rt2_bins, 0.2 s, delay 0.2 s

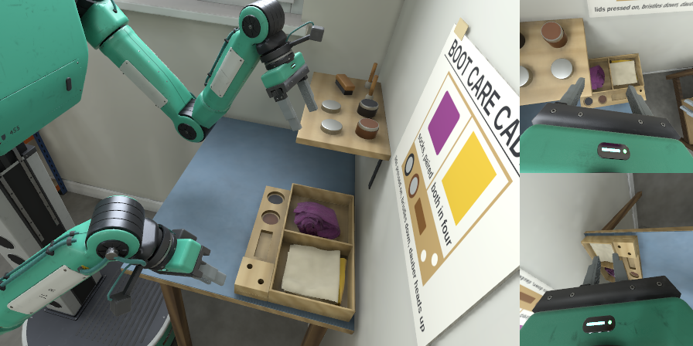R 550 -170 204, 59 23 -78, -81 17 -56, 24. L 651 158 385, 55 -13 -82, -28 -96 -4, 80. Base. Camera 667 -444 731, -12 74 -66, 97 23 7

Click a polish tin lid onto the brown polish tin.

0 128 128 128 128 128 128 200 137 152 125 128 132 144 69 128 128 128
